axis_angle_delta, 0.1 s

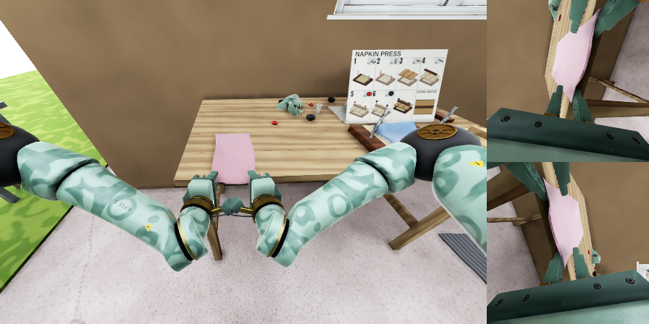R 569 -45 12, 95 14 -28, 28 1 96, 20. L 572 64 13, 95 -13 -28, -28 -1 -96, 20. Base. Head -3 41. Camera 246 -4 362, 75 -4 -66, -5 -100 0

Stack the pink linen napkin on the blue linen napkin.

right position: -0.2 0.0 -0.2; gripper: 0.9
left position: -0.2 0.0 -0.3; rotation: 0.07 -0.21 0.98 0.1; gripper: 0.9
base: 0.0 0.0 0.0
